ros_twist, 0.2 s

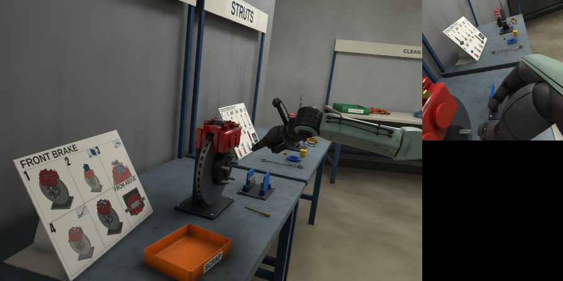R 620 109 968, 76 17 -62, 21 -98 -1, 13, tips 20 34 149, 21 79 150, 8 52 89, -14 48 80. Base. Camera -88 1060 1241, 69 -69 -22, -69 -71 9

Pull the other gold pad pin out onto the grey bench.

twist: {linear: {x: 0.072, y: 0.039, z: 0.214}, angular: {x: 0.06, y: -0.26, z: 0.24}}
gripper: {position: 0.013}
thumb: {thumb_x: 0.000, thumb_y: 0.000, thumb_z: 0.000}
index: {index_x: 0.000, index_y: 0.000, index_z: 0.000}
middle: {middle_x: 0.000, middle_y: 0.000, middle_z: 0.000}
ring: {ring_x: 0.000, ring_y: 0.000, ring_z: 0.000}
cmd_vel: {linear: {x: 0.000, y: 0.000}, angular: {z: 0.00}}
